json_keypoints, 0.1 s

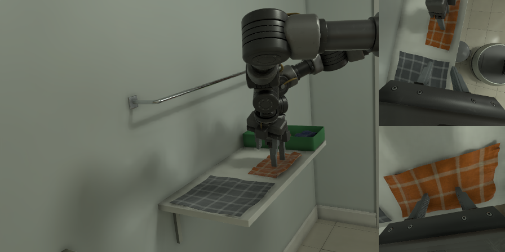R 602 -52 839, 0 0 -100, -2 -100 0, 65. L 550 150 955, 24 -42 -88, -97 -1 -26, 44. Base. Camera 41 1253 1339, 57 -79 -23, -82 -56 -12
{"right": {"points": [601.6, -51.9, 959.1, 602.7, -9.8, 839.0, 601.4, -94.6, 839.2]}, "left": {"points": [522.0, 200.3, 1060.5, 519.3, 149.7, 947.1, 581.2, 150.1, 963.5]}, "base": [0.0, 0.0, 0.000]}

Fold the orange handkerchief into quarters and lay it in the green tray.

{"right": {"points": [601.3, -52.1, 957.0, 602.4, -10.0, 836.9, 601.2, -94.8, 837.1]}, "left": {"points": [521.9, 200.3, 1060.4, 519.2, 149.7, 947.0, 581.1, 150.1, 963.5]}}
